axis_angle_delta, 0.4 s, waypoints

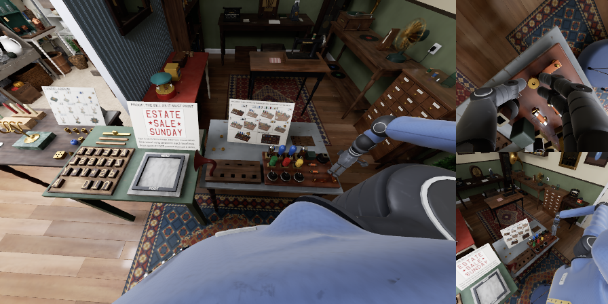R 318 -781 72, 0 0 -100, -44 90 1, 23, tips 0 -23 176, 15 22 178, -15 22 178. Base. Head -20 54. Camera 120 -36 880, 55 -19 -81, -34 -94 -1

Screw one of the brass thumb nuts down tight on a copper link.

position: 0.2 0.2 0.0; rotation: 0.00 0.00 1.00 46.2; gripper: 2.3; thumb: 0.0 0.0 0.0; index: 0.0 0.0 0.0; middle: 0.0 0.0 0.0
base: 0.0 0.0 0.0
